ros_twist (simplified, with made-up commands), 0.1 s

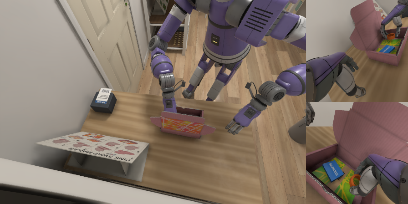R 471 118 57, -6 11 -99, 68 73 4, 35, tips 15 18 124, 21 67 126, 4 70 125, -13 63 122. L 297 351 96, 6 -10 -99, -100 -8 -6, 59, tips 16 -10 124, 21 -83 125, 4 -84 125, -13 -84 122. Base. Camera 743 377 828, -28 -46 -84, -76 64 -10

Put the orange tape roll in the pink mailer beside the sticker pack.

right_twist: {linear: {x: 0.000, y: 0.003, z: -0.070}, angular: {x: 0.00, y: 0.00, z: 0.00}}
right_gripper: {position: 0.020}
right_thumb: {thumb_x: 0.000, thumb_y: 0.000, thumb_z: 0.000}
right_index: {index_x: 0.000, index_y: 0.000, index_z: 0.000}
right_middle: {middle_x: 0.000, middle_y: 0.000, middle_z: 0.000}
right_ring: {ring_x: 0.000, ring_y: 0.000, ring_z: 0.000}
left_twist: {linear: {x: 0.000, y: 0.000, z: 0.000}, angular: {x: 0.00, y: 0.00, z: 0.00}}
left_gripper: {position: 0.059}
left_thumb: {thumb_x: 0.000, thumb_y: 0.000, thumb_z: 0.000}
left_index: {index_x: 0.000, index_y: 0.000, index_z: 0.000}
left_middle: {middle_x: 0.000, middle_y: 0.000, middle_z: 0.000}
left_ring: {ring_x: 0.000, ring_y: 0.000, ring_z: 0.000}
cmd_vel: {linear: {x: 0.000, y: 0.000}, angular: {z: 0.00}}
